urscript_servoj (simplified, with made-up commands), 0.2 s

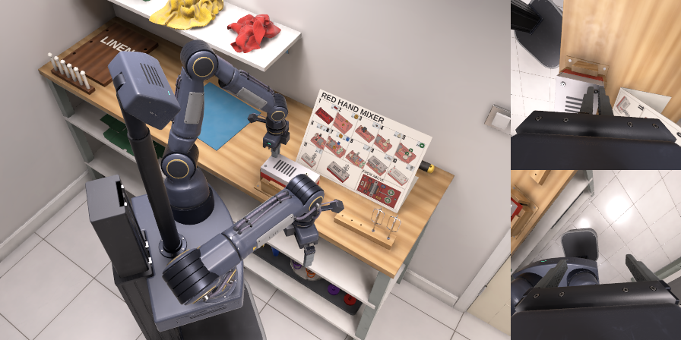R joints -41 -12 -21 108 -23 91 23, 296 -242 346, 0 0 -100, -1 -100 0, 110. L joints -16 21 -20 115 -18 45 145, 396 239 134, 0 0 -100, 71 71 0, 8. Torso joints 577. Base. Camera 17 -838 1484, 17 60 -79, 95 -30 -2
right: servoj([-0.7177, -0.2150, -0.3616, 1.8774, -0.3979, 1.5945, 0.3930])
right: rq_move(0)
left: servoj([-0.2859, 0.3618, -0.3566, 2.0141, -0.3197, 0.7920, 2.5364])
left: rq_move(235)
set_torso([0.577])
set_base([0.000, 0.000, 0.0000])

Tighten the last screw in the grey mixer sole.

left: servoj([-0.2886, 0.3624, -0.3602, 2.0139, -0.3208, 0.7902, 2.5511])
left: rq_move(255)
set_base([0.000, 0.000, 0.0002])
